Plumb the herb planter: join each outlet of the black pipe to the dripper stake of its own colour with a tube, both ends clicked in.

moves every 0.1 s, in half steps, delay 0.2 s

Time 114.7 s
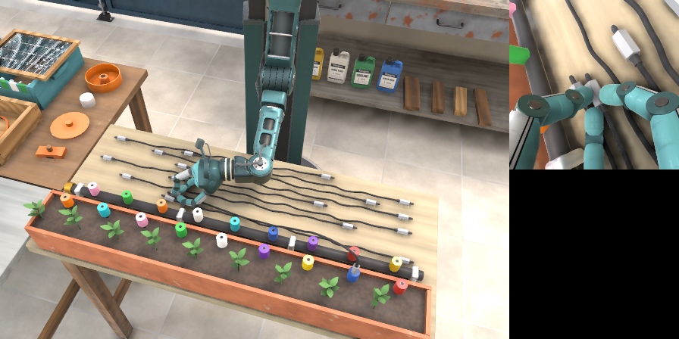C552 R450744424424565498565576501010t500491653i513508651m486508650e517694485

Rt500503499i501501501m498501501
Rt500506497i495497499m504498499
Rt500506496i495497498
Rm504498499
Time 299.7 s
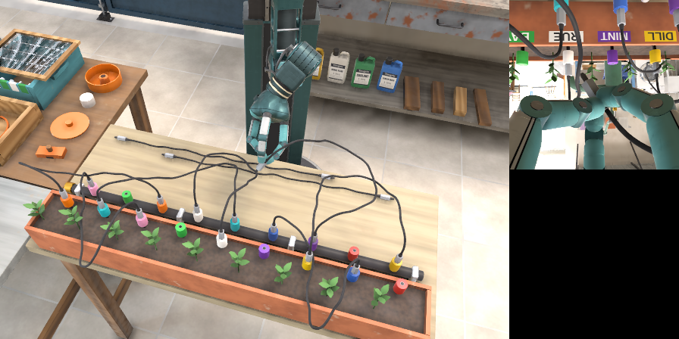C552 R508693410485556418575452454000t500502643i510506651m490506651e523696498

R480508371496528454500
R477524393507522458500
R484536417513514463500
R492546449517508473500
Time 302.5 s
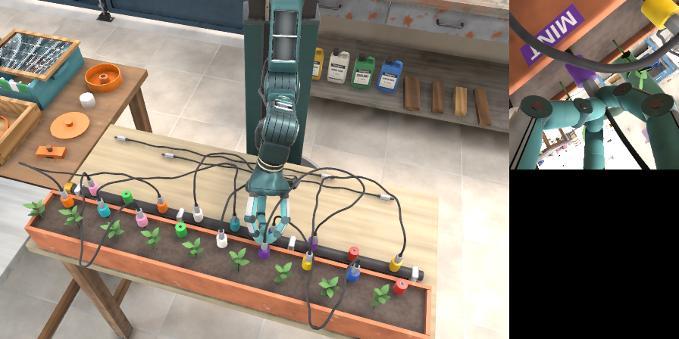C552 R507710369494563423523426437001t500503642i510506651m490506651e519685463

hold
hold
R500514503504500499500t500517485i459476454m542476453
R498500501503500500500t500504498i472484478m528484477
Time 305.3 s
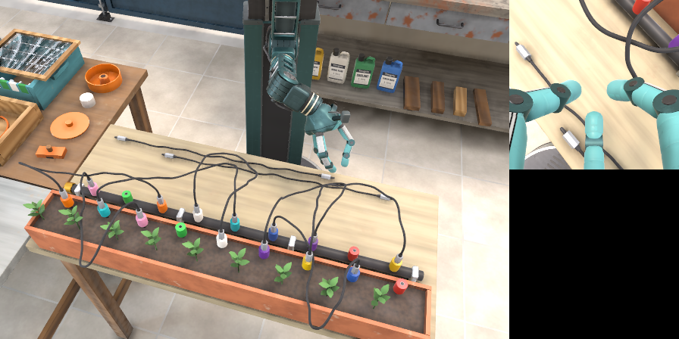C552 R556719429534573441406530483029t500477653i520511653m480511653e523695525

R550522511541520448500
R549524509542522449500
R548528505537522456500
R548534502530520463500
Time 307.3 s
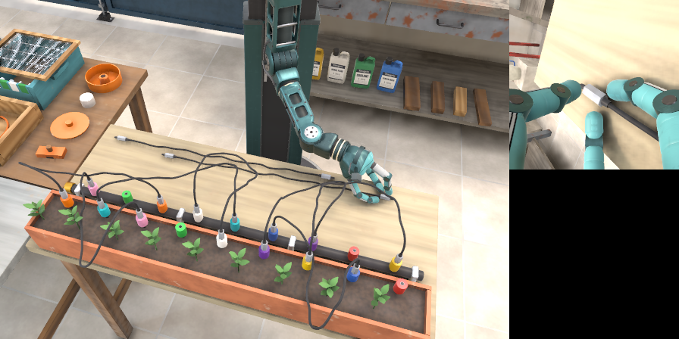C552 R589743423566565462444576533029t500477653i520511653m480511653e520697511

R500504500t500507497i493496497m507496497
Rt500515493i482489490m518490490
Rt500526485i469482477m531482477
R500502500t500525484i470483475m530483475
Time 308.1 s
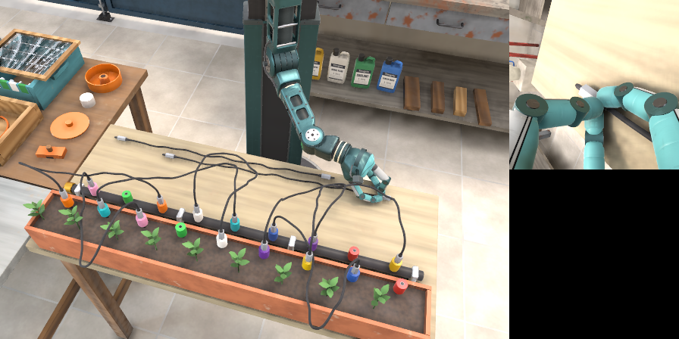C552 R589744423565565462444576533000t500500642i510506649m490506649e521697509

R500502500t500513491i465480467m535480468
R500502500t500515490i464479465m536479466
Rt500515489i464479464m536479465
Rt500516488i463478462m537479463
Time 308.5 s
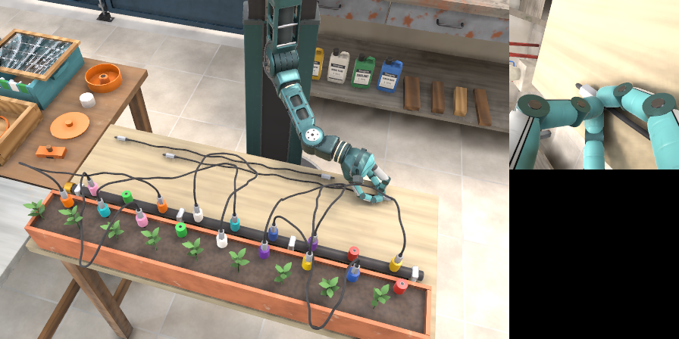C552 R589744423566565462444576533000t500501643i510506650m490506650e521697509

R501498502t500517487i462478461m538478461
R504476512t500518486i461478459m539478460
R508448524t500518485i461477457m539477458
R506414523494500502500t500519484i460477456m540477456
R502392506484496509500t500520484i459477455
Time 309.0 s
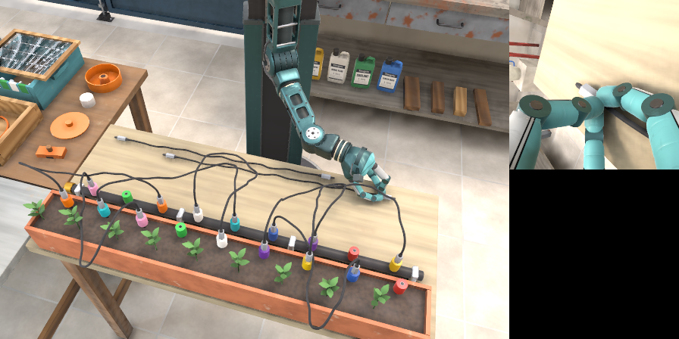C552 R590742424565565462443576533000t500501643i510506651m490506650e520697511

R495390476468490521500t500520483i459476453m541476454
R491400450455484533500
R485420432449482542500t500521482i458476451m542476452
R482438424450480546500t500522481i458475449m542476450
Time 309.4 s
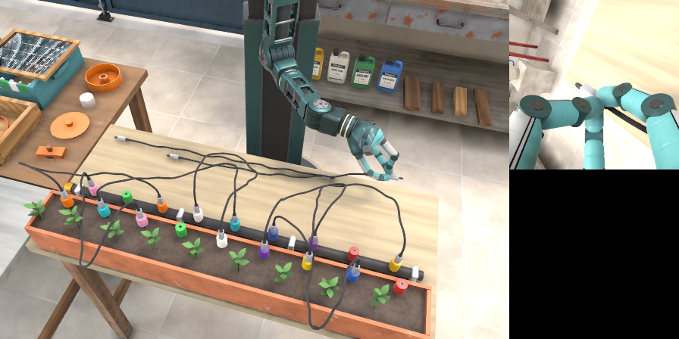C552 R590721425562565456436574521000t500501643i510506651m490506650e518696515

R480450421453480551500i457475448m543475449
R477454420456480555500
R475460422460480557500
R474468423465480557500
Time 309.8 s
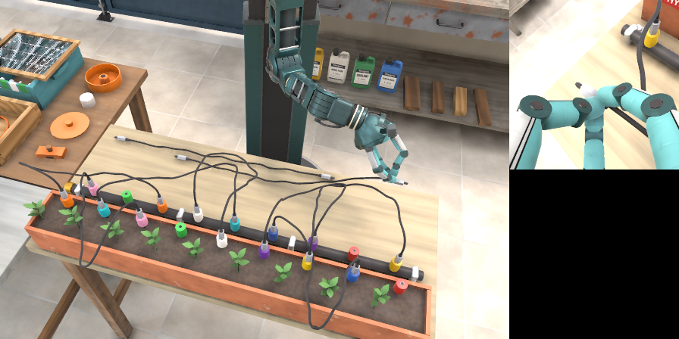C552 R586706409546565439414549487000t500502643i510506651m490506651e523697501

R470480428471480563500
R468492432478482565500
R465508439486482569500
R464522447493484569500
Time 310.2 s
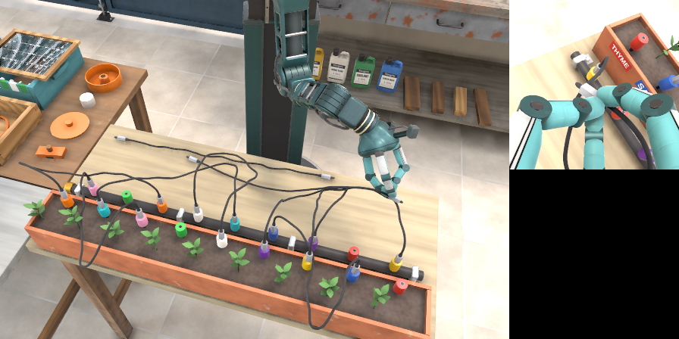C552 R579699392527564428406501466000t500502643i510506651m490506651e529693483

R463532455501484569500
R461538464505484568500
R467546475509486563500
R474554484509488553500
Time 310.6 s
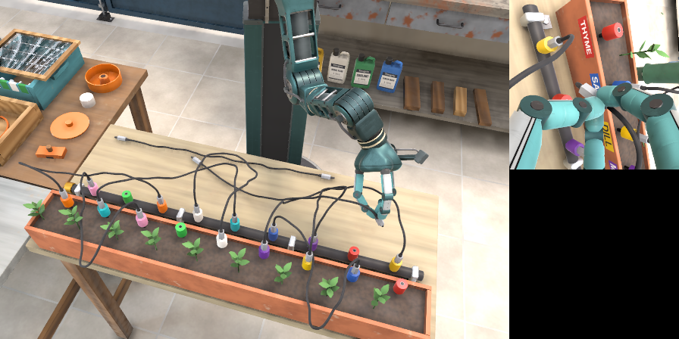C552 R570704380503567426424454455000t500502643i510506651m490506651e535687469

R484560495507492537500
R493558500505494521500
R498536501
R498512501501500502500
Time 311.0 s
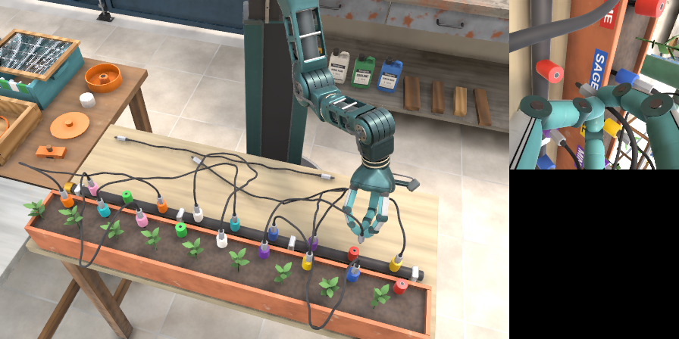C552 R563715376482569430451432445000t500502643i510506651m490506651e540684464

hold
hold
hold
hold
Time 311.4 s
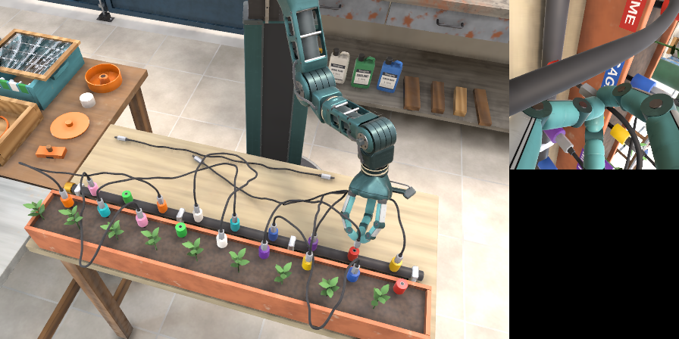C552 R563720376481569431455431444000t500502643i510506651m490506651e540684465

hold
hold
hold
hold
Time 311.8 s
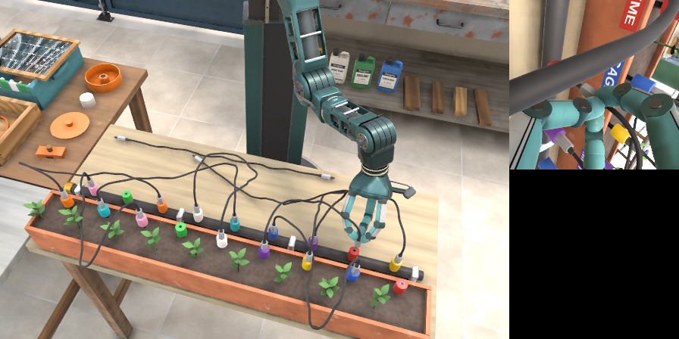C552 R563720376481570431454431444000t500502643i510506651m490506651e540684465

hold
hold
R500508500
R500512500
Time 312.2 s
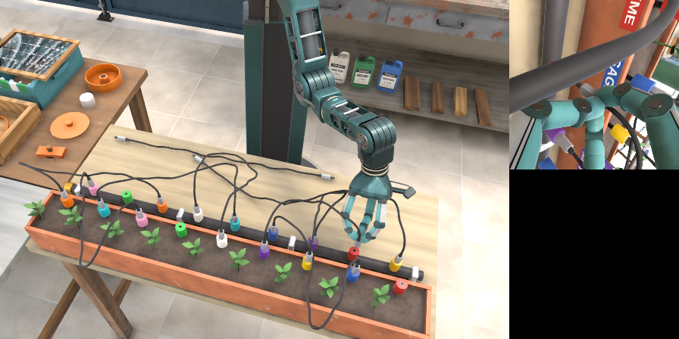C552 R563720376481570431454431444000t500502643i510506651m490506651e540684465

R500510500
hold
hold
hold
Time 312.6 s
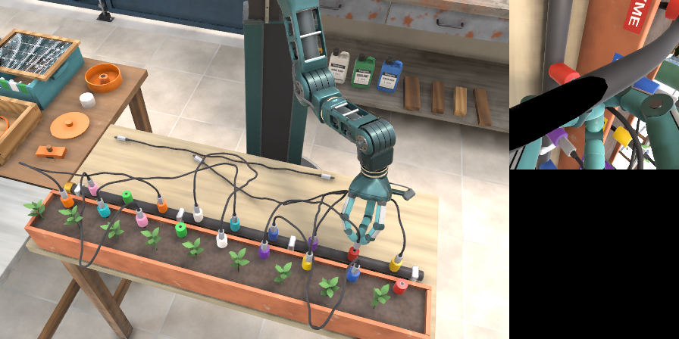C552 R563722376481570431454431444000t500502643i510506651m490506651e540684465

hold
R498500501498500501500
R498502501
R498508501
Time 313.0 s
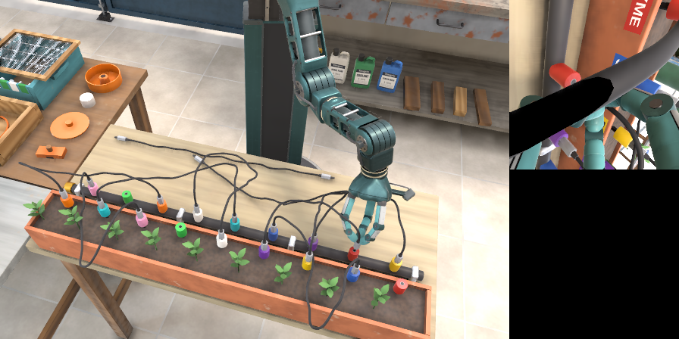C552 R563722376481570431454431444000t500502643i510506651m490506651e540684465

R500512500
R500512500
R500512503
R500514503
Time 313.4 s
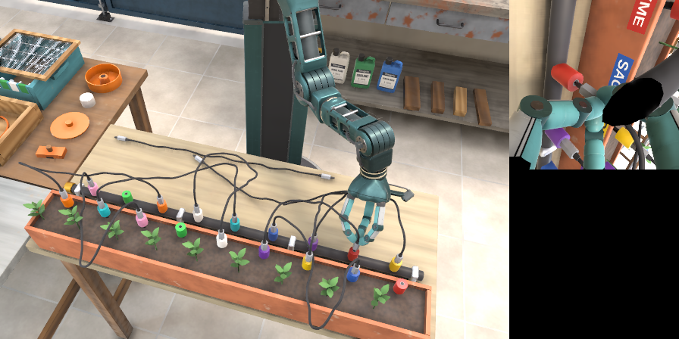C552 R563723376480569430455431444000t500502643i510506651m490506651e540684466

R500516503501500502500
R501520504
R501522504
R499526506
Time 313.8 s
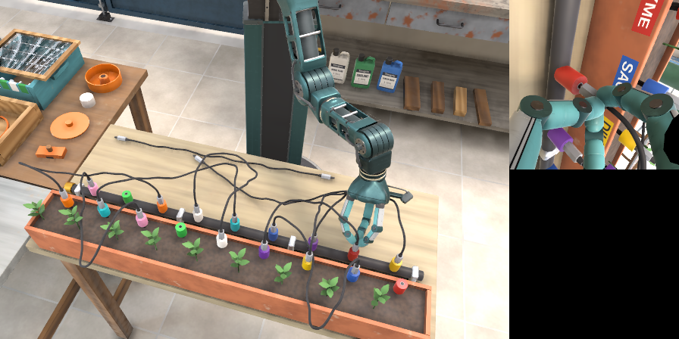C552 R563725376480568430455430445000t500502643i510506651m490506651e540685466

R499528506
R499532506
R499532506
hold
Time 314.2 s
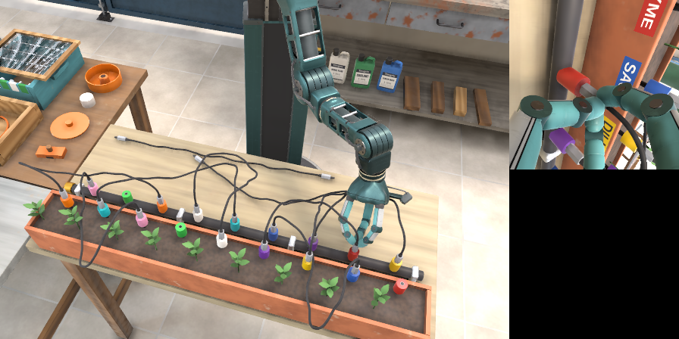C552 R563726377480567429455429446000t500502643i510506651m490506651e540685467

R499530506
hold
hold
R500514503503500500500t500519484i459476453m541476454
R498500501500500500500t500505497i472484477m527484478
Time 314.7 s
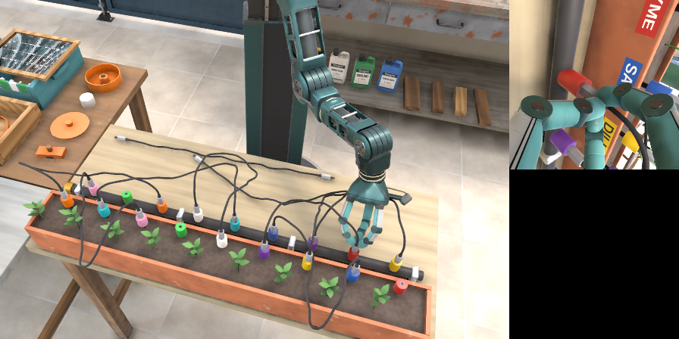C552 R563727377480566428455428447001t500502643i510506651m490506651e540685467

R500496503t500483507i499499497m501500497
R501492509t500475510i509505502m490506502
R513478528i511507502m489507502
R523458545m490506503
